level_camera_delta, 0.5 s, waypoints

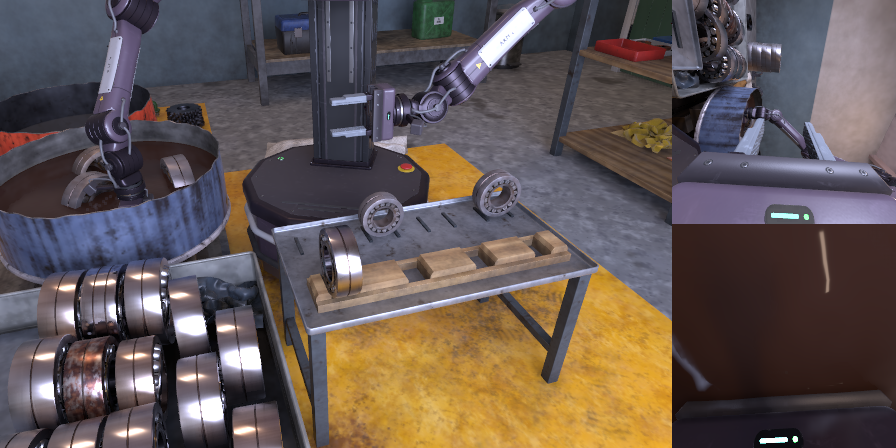R -485 662 1024, -1 100 -1, -20 0 98, 35. L -4 347 989, -96 0 -28, 0 -100 0, 56. Base. Camera 872, -1 52 85, 100 1 0

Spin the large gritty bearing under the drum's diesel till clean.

R504510505501628499525 L500500500500500500500 B500500500
